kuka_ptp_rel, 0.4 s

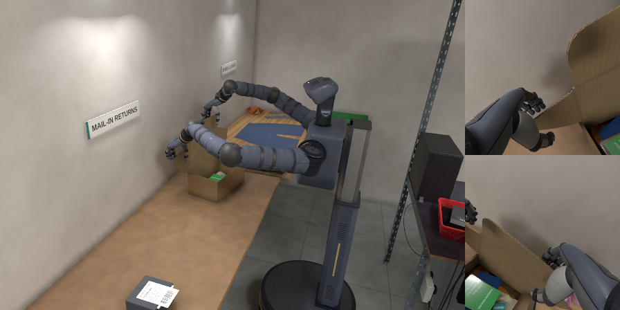R joints 111 22 -87 79 75 -88 62, 632 -78 1164, -1 -1 -100, 99 -10 -1, 49, tips 15 14 125, 21 78 126, 4 79 126, -12 80 122, -28 82 109. L joints 102 37 -97 77 82 -56 42, 696 167 1046, 1 -17 -99, -99 10 -3, 50, tips 15 -15 124, 21 -79 126, 4 -80 125, -12 -80 122, -27 -82 109. Torso joints 666. Base. Camera -47 1505 1742, 30 -86 -41, -94 -34 3

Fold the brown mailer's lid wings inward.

R: PTP_REL {A1 -0.29, A2 -2.88, A3 -0.34, A4 -6.43, A5 -0.95, A6 0.38, A7 -1.09}
R: GRIP(49.8)
L: PTP_REL {A1 0.77, A2 1.51, A3 -3.04, A4 1.31, A5 -1.61, A6 1.73, A7 -3.50}
L: GRIP(49.3)
